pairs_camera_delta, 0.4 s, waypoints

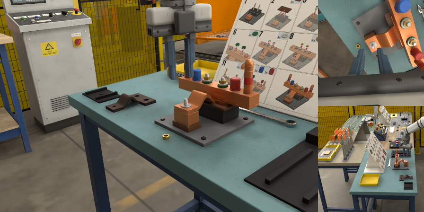R 42 -67 565, 7 93 36, 97 -15 21, 24. Base. Camera 1120, -6 -93 -36

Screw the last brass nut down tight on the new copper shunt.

position x=-25 y=+45 z=-13 rotation rx=-4.0 ry=-51.5 rz=-19.6 | base forward=+0 left=+0 turn_left=+0.0
